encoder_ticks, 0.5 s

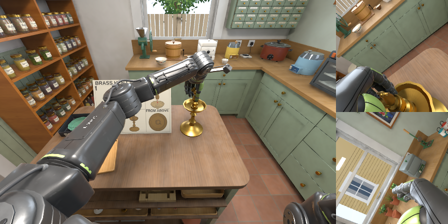R joints 55 -1 -6 139 -63 -100 90, 408 -360 1356, 93 -36 10, -34 -93 -12, 96, tips 15 -12 123, 21 106 124, 4 106 125, -13 107 122, -28 104 102. L joints 89 21 -73 61 49 -87 63, 680 180 1084, 0 -2 -100, -90 -44 1, 24, tips 15 -28 124, 21 -68 125, 4 -66 125, -12 -62 121, -28 -63 109. Torso joints 455. Base. Head 27 38. Camera 101 40 1437, 70 36 -61, 45 -89 0
2672,2038,1976,3625,1327,911,3066,96,15,-12,123,21,106,124,4,106,125,-13,107,122,-28,104,102,3060,2287,1217,2746,2602,1063,2762,24,15,-28,124,21,-68,125,4,-66,125,-12,-62,121,-28,-63,109,455,0,0,2048,2355,2477

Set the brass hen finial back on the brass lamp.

2672,2038,1976,3625,1327,911,3066,96,15,-12,123,21,106,124,4,106,125,-13,107,122,-28,104,102,3064,2290,1220,2745,2606,1059,2755,52,15,-14,124,21,-81,125,4,-81,125,-12,-78,121,-28,-81,110,455,0,0,2048,2354,2479
